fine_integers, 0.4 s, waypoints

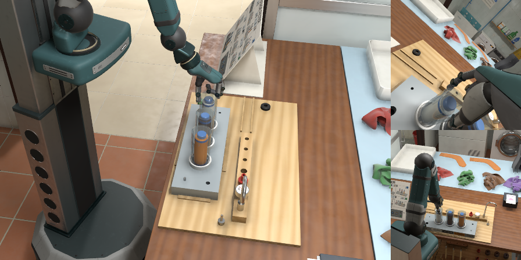R 466 108 174, 0 0 -100, 97 22 0, 27, tips -1 17 125, 34 74 126, 6 44 69. Base. Camera 923 -1009 1096, -31 68 -66, 90 43 3
46645,10756,17448,19587,24559,-15,2746,-90,1651,12501,3388,7350,12579,627,4444,6899,0,0,0

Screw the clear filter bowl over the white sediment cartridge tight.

46600,10708,17427,19621,24613,18,1892,2021,3082,12184,1734,5975,12184,630,4444,6823,1,2,12
